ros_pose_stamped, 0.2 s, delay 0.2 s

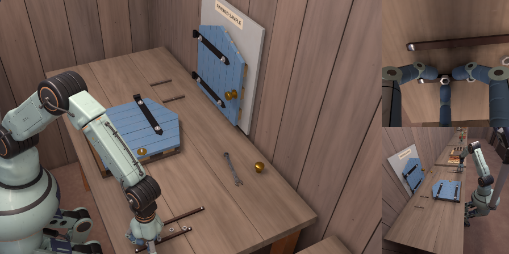R 249 -468 6, 0 0 -100, 82 -57 0, 25, tips 0 -21 133, 17 10 133, -18 10 133. Base. Camera 51 -1123 1070, 35 68 -65, 89 -45 2
pose: {position: {x: 0.2490, y: -0.4680, z: 0.0064}, orientation: {x: -0.887, y: -0.462, z: 0.001, w: 0.000}}
gripper: {position: 0.0248}
thumb: {thumb_x: 0.0000, thumb_y: -0.0209, thumb_z: 0.1327}
index: {index_x: 0.0174, index_y: 0.0100, index_z: 0.1328}
middle: {middle_x: -0.0175, middle_y: 0.0102, middle_z: 0.1326}
base: {forward: 0.0000, left: 0.0000, turn_left: 0.000}

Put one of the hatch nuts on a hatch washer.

pose: {position: {x: 0.2491, y: -0.4680, z: 0.0066}, orientation: {x: -0.887, y: -0.462, z: 0.001, w: 0.000}}
gripper: {position: 0.0137}
thumb: {thumb_x: 0.0000, thumb_y: -0.0149, thumb_z: 0.1327}
index: {index_x: 0.0124, index_y: 0.0070, index_z: 0.1328}
middle: {middle_x: -0.0135, middle_y: 0.0072, middle_z: 0.1326}
base: {forward: 0.0001, left: 0.0001, turn_left: 0.000}
